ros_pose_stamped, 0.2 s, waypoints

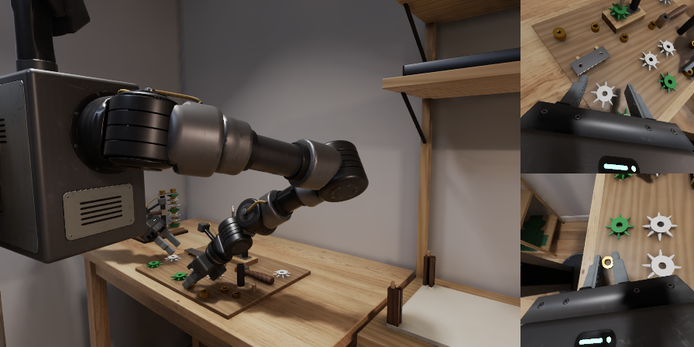R 373 -36 29, -6 71 -71, 100 8 0, 19. L 497 160 58, 39 -60 -70, -84 -54 0, 67. Base. Camera -258 -667 418, 84 53 -11, 53 -84 -2
right_pose: {position: {x: 0.3728, y: -0.0355, z: 0.0290}, orientation: {x: -0.625, y: -0.680, z: -0.259, w: 0.283}}
right_gripper: {position: 0.0187}
left_pose: {position: {x: 0.4968, y: 0.1600, z: 0.0580}, orientation: {x: 0.811, y: -0.441, z: 0.338, w: 0.183}}
left_gripper: {position: 0.0668}
base: {forward: 0.0000, left: 0.0000, turn_left: 0.000}

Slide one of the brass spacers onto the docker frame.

right_pose: {position: {x: 0.3785, y: -0.0355, z: 0.0491}, orientation: {x: -0.646, y: -0.661, z: -0.267, w: 0.275}}
right_gripper: {position: 0.0117}
left_pose: {position: {x: 0.4938, y: 0.1635, z: 0.0482}, orientation: {x: 0.817, y: -0.429, z: 0.341, w: 0.176}}
base: {forward: -0.0001, left: 0.0000, turn_left: 0.000}
